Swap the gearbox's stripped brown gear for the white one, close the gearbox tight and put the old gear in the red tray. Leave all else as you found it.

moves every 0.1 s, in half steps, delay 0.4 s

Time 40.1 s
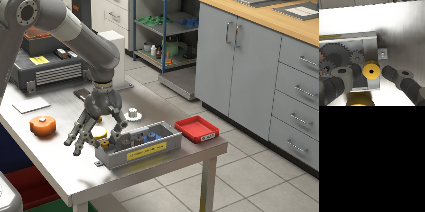C526 R465709611500600500407500463031t500472676i530603672m500526678r470610669e423583541

R500500500500598500500i500504496r500505495
R500500500500598500500i500505496
R500500500500600500500
R500500500500600500500
R500500500500598500500i500501499
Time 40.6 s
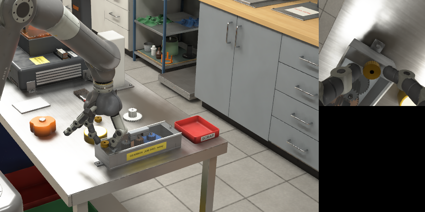C526 R465709611500600500411500546033t500471676i530621660m500527678r470620661e420582544

R500500500500598500500
R500500498500596500500
R500500498500564500500
R500500500500526500500
hold
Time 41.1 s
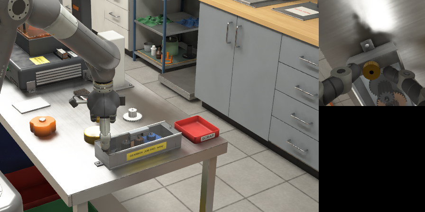C526 R465709611500600500495500600033t500471676i530625657m500527678r470620661e418582546

hold
Rt500502500m500498500
R500500500500498500500t500510500m500490500
Rt500503499i500499501m500496499r500505496
R500500500500498500500t500509497i500496504m500486495r500502498
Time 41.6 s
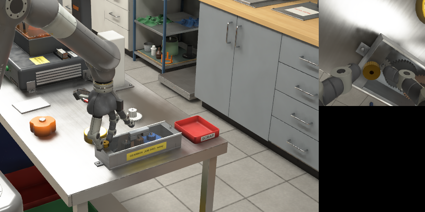C526 R465709611500600500543500590033t500471676i530625657m500527678r470620661e416582547

Rt500515494i500493506m500477490r500498501
R500500500500494500500t500520492i500492507m500471487r500494505
R500500498500476500500i500490508r500493505
R500498498500454500500t500520493i500493505r500495503
R500498500500428500500t500519493i500494504m500472488r500496503
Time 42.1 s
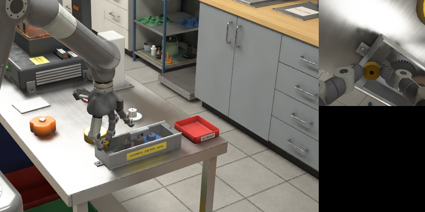C526 R465709611500600500542500591023t500475675i530623658m500521677r470620661e416582547

R500500500500408500500i500496503r500493504
R502498500500400500500i500495503r500493504
R502498500500398500500i500495503r500496502
R500500500500396500500i500498501r500495503
R500500500500398500500i500497502r500494503
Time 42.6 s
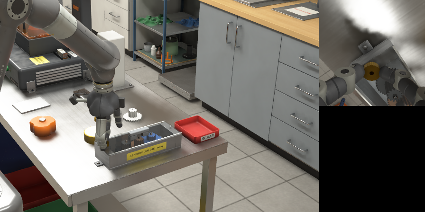C526 R465709611500600500499500600021t500477675i530610669m500521677r470611668e417582546

R500498502500398500500i500496502r500495503
R500498502500398500500
R500498502500398500500i500498501r500497501
R500498502500398500500i500498501r500499500
R500498502500398500500
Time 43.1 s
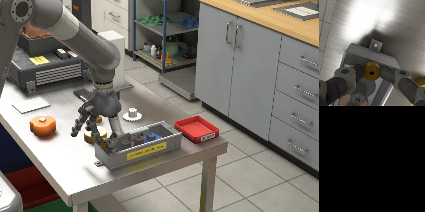C526 R465709610500600500422500563021t500477675i530606671m500521677r470602673e420582544

R500498502500404500500r500498501
R500498502500442500500
R498498500500480500500i500498501r500497501
hold
hold
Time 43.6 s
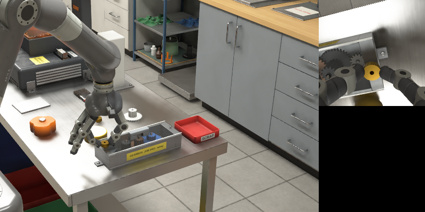C526 R465709610500600500408500462021t500477675i530601674m500521677r470598675e423583542

R498498502500502500500t500514495m500478492
R498498502500504500500t500505499m500492498
R500498500500506500500t500499500i500501500m500501500
R500498500500516500500t500498500m500502500
R500500500500550500500t500498499m500502499
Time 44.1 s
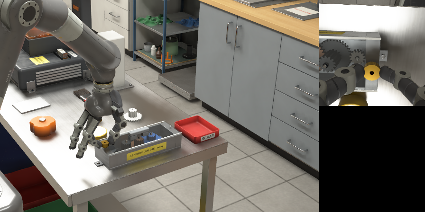C526 R465709610500600500416500446021t500477675i530599675m500521677r470595676e424583541

R500500500500582500500
R498500500500596500500t500499500
R500500500500600498500t500498500i500508495m500501500r500510495
R500500498500600500500t500498501i500510494m500502501r500514492
R500500498500598500500i500510493r500514492
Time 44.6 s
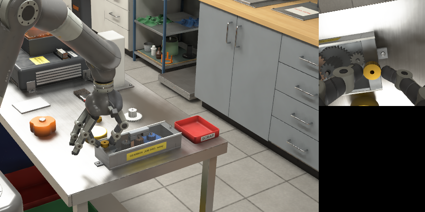C526 R465709611500600500404500471026t500475675i530600675m500524677r470595676e424583542

R500500500500600500500i500510493r500516490
R500498500500600500500t500499500i500513490r500514490
R500498500500598500500t500499500i500512490r500511492
R500500500500598500500i500509493m500501500r500508494
R500500500500598500500i500505496r500505496
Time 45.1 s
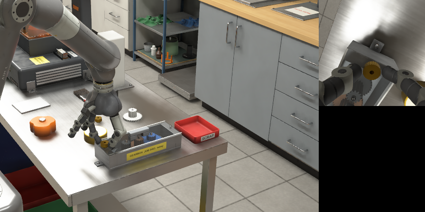C526 R465709611500600500421500561030t500472676i530609669m500525678r470608669e420582544

R500500500500598500500
R500500498500596500500i500501499r500501499
R500500498500566500500
R500500500500526500500
Ri500502498
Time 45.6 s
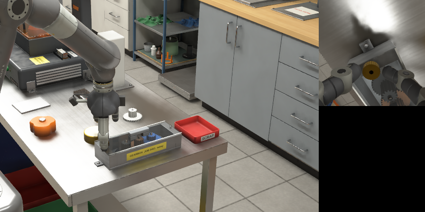C526 R465708611500600500504500600031t500472676i530624657m500526678r470623658e417582546

hold
Rt500502500i500502498m500498500
Rt500510500m500490500
R500500500500498500500t500502499m500497499r500499501
Rt500501500i500503497m500499500r500500499
Rt500502499i500503497m500497499r500499500
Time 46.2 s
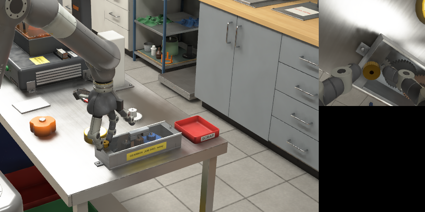C526 R465709611500600500543500590032t500472676i530622659m500526678r470625657e416582547

R500500500500496500500t500506499i500500499m500491498r500495504
R500500500500488500500t500509498i500496503m500486496r500494505
R500500500500458500500i500493506r500493506
R500500500500424500500t500509497i500494505r500492506
R500500498500406500500i500495503r500492506
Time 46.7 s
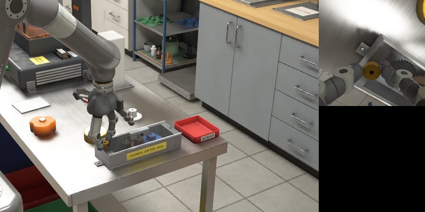C526 R465709611500600500542500591025t500474676i530621660m500523678r470623658e416582547

R500500500500400500500i500496503r500492505
R500500500500400500500r500492505
R502500500500400500500i500501499r500492505
R500500500500400500500r500492505
R500498500500402500500r500492504
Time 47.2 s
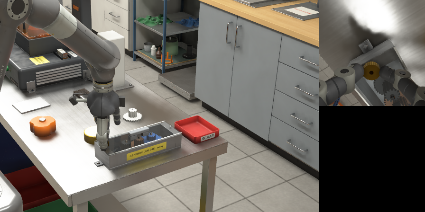C526 R465709611500600500492500600022t500476676i530611668m500521678r470614665e417582546

R500500500500400500500i500497502r500492504
R500500502500400500500i500495503r500493504
R500500502500402500500
R500500500500402500500
R500500500500400500500
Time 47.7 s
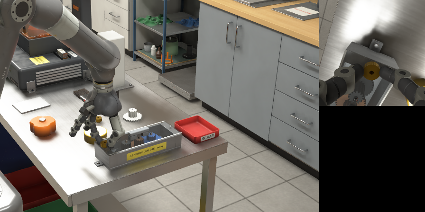C526 R465709610500600500414500551022t500476676i530608670m500521678r470602673e420582544

R500500502500426500500i500498501r500499500
R500500502500468500500
hold
hold
Rt500506498i500499500m500491497
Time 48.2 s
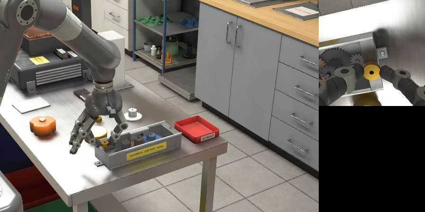C526 R465709610500600500409500459022t500476676i530603673m500521678r470595676e423583541

R500500500500504500500t500502499m500497499
R500500500500506500500t500499500i500501500m500501500
R500500500500516500500t500498500m500502500
R500500500500548500500t500497500m500503500
R500500500500582500500t500497500
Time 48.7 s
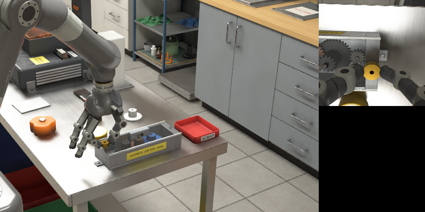C526 R465709611500600500415500447022t500476675i530601674m500522678r470594676e424583541

R498500500500598500500t500498500i500502498m500502500r500504498
R500500500500600500500i500512492r500515492
R500500500500600500500t500499500i500515490m500501500r500520489
R500500500500598500500i500517488r500520488
R500500498500598500500i500509493r500516489
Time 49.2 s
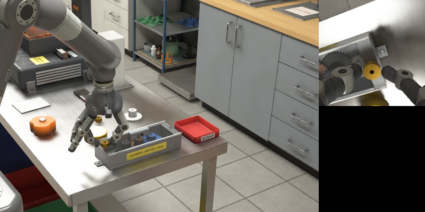C526 R465708611500600500401500490029t500473676i530602674m500525678r470595676e423583542

R500498498500600500500i500506495r500510492
R500498500500600500500i500505496r500506494
R500500500500598500500i500504496
R500500500500598500500i500503497r500502498
R500500500500600500500i500504497r500502499
